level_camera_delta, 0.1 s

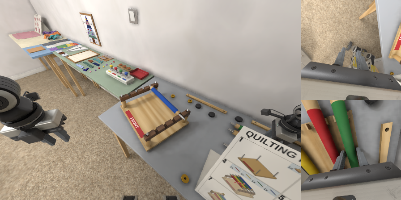R 563 502 227, 0 100 0, 64 0 77, 34. L -310 349 158, 0 100 0, 96 0 29, 32. Base. Head 0 45. Camera 524, 0 71 71, 100 0 0

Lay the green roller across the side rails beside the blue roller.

R500500500500500500466 B500500500
